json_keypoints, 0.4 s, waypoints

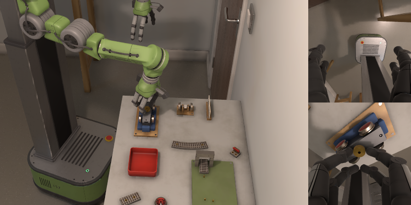R 514 -206 80, -20 5 -98, -25 -97 0, 24, tips 19 -20 147, 18 20 147, -18 8 143, -18 -9 143. L 350 169 160, 0 0 -100, 0 -100 0, 126, tips 18 74 147, 18 -74 147, -18 -74 147, -18 74 147. Base. Camera 982 -1265 1148, -28 69 -67, 93 38 1
{"right": {"points": [537.7, -212.4, 197.0, 519.3, -184.9, 79.6, 508.2, -227.7, 79.6], "thumb": [18.8, -19.8, 147.3], "index": [18.4, 20.4, 146.6], "middle": [-18.4, 8.4, 143.0], "ring": [-18.4, -9.4, 143.2]}, "left": {"points": [350.6, 169.2, 279.8, 350.4, 96.1, 159.8, 350.4, 242.2, 159.8], "thumb": [18.4, 74.0, 146.6], "index": [18.4, -74.1, 146.5], "middle": [-18.4, -74.1, 146.5], "ring": [-18.4, 74.1, 146.5]}, "base": [0.0, 0.0, 0.000]}

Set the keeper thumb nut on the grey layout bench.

{"right": {"points": [532.9, -217.6, 196.1, 545.5, -184.3, 78.6, 498.7, -206.4, 78.8], "thumb": [18.8, -23.8, 146.3], "index": [18.4, 23.5, 146.6], "middle": [-18.4, 22.6, 145.9], "ring": [-18.4, -21.4, 146.4]}, "left": {"points": [350.2, 168.9, 280.0, 350.1, 95.8, 160.0, 350.1, 241.9, 160.0]}, "base": [0.1, 0.2, 0.000]}
